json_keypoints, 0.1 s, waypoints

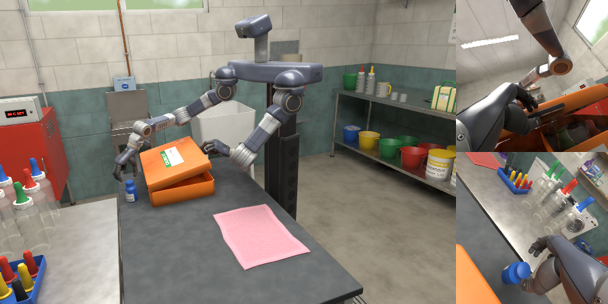R 641 -287 133, 0 0 -100, 100 3 0, 55, tips 15 12 125, 24 82 125, 6 82 125, -10 41 66, -21 39 60. L 234 -225 173, 58 -73 -37, -40 14 -91, 16, tips 15 -31 125, 24 -62 126, 6 -62 125, -10 -40 66, -21 -39 59. Base. Camera 1047 1043 741, -57 -74 -36, -78 62 -4
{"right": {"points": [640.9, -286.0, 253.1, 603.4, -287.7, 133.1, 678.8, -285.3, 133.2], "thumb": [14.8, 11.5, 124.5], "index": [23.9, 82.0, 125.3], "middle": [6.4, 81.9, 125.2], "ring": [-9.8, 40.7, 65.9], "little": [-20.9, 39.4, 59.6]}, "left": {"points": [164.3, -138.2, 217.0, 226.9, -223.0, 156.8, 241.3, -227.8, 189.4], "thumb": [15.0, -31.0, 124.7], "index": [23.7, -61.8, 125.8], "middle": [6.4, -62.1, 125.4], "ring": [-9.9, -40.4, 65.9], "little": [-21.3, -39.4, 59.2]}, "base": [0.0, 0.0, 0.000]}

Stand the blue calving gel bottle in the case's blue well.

{"right": {"points": [639.5, -286.9, 247.1, 605.6, -288.6, 126.9, 674.7, -286.5, 127.3], "thumb": [14.8, 16.5, 124.5], "index": [23.9, 78.0, 125.3], "middle": [6.4, 77.9, 125.1], "ring": [-9.8, 40.7, 65.6], "little": [-21.3, 39.4, 58.9]}, "left": {"points": [165.1, -138.4, 217.8, 230.7, -224.2, 164.4, 239.0, -227.0, 183.4], "thumb": [16.2, -35.1, 123.8], "index": [23.7, -61.4, 124.9], "middle": [5.4, -64.1, 125.4], "ring": [-10.0, -40.4, 64.9], "little": [-21.4, -39.5, 59.0]}, "base": [-0.2, 0.5, 0.000]}
